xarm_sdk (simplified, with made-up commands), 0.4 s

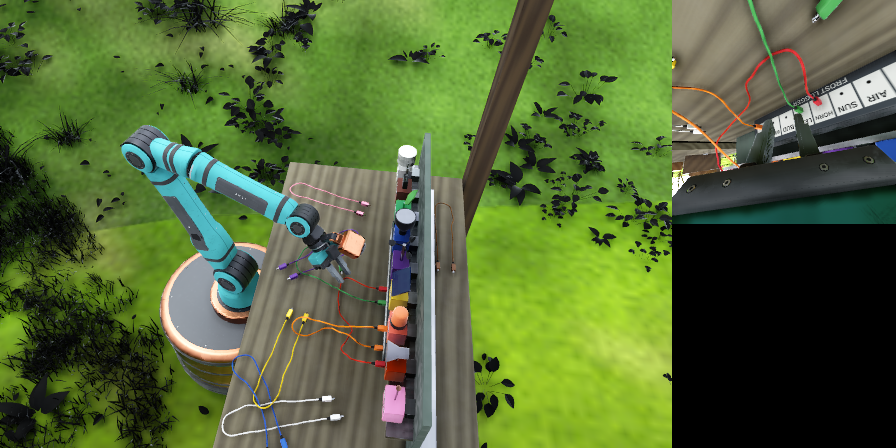R 510 -110 937, 64 -26 -73, 37 93 0, 28. Base. Camera 662 -924 2198, -14 62 -77, 97 23 2
arm.set_servo_cartesian([510.1, -110.0, 937.0, 179.7, 43.5, 157.9])
arm.set_gripper_position(215)
base.move(0.0, 0.0, 0.0)

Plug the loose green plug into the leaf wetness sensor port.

arm.set_servo_cartesian([482.4, -79.1, 942.2, 179.6, 41.6, 131.9])
base.move(-0.1, 0.0, 0.0)
